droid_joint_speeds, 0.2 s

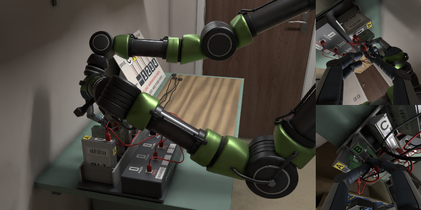R joints -12 56 38 31 -77 139, 728 -19 186, -26 3 -97, -57 -81 12, 18, tips 0 -5 143, 12 10 142, -12 51 147. L joints 2 20 98 58 -59 155, 683 69 282, 27 -66 -70, 75 -31 59, 27, tips 0 22 146, 12 -21 147, -12 -21 146. Torso joints 716. Base. Camera 310 856 690, 25 -87 -43, -96 -27 -2

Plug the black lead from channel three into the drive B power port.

[0.00, -0.01, -0.01, -0.01, 0.03, -0.01, 0.97, 0.000, 0.000, 0.000, 0.000, 0.000, 0.000, 0.000, 0.000, 0.000, 0.00, 0.00, 0.00, 0.00, 0.00, 0.00, 0.79, 0.000, 0.000, 0.000, 0.000, 0.000, 0.000, 0.000, 0.000, 0.000, 0.000, 0.000, 0.000, 0.00]
